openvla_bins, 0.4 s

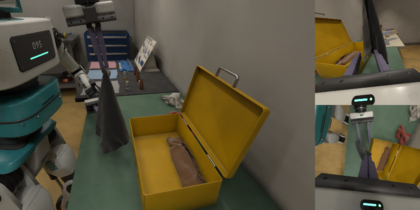R -168 -128 569, 11 86 49, 95 -24 21, 2. L -174 58 706, 54 45 -71, -84 24 -49, 47. Base. Camera 511, 3 -89 -46

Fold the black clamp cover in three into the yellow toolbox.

128 128 128 128 128 128 1 136 133 118 128 128 128 94 128 128 128
